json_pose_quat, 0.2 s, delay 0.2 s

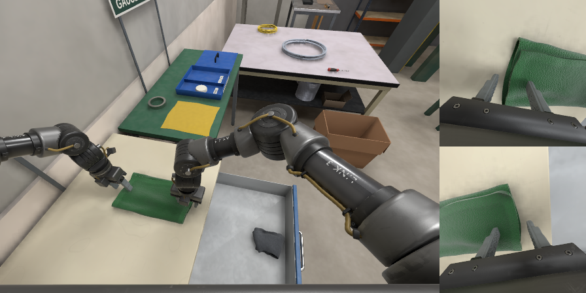R 414 124 875, 3 15 -99, -22 -96 -15, 58. L 478 400 876, -4 -16 -99, -23 -96 16, 59. Base. Head 0 50. Camera 129 0 1550, 64 0 -77, 0 -100 0
{"right": {"position": [0.414, 0.124, 0.875], "rotation": [0.075, -0.991, 0.113, -0.006], "gripper": 0.058}, "left": {"position": [0.478, 0.400, 0.876], "rotation": [0.079, 0.990, -0.116, -0.009], "gripper": 0.059}, "base": [0.000, 0.000, 0.000], "head": [-0.001, 0.872]}

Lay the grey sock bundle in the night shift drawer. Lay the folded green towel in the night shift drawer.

{"right": {"position": [0.417, 0.129, 0.855], "rotation": [0.077, -0.991, 0.113, -0.007], "gripper": 0.042}, "left": {"position": [0.481, 0.396, 0.857], "gripper": 0.043}}
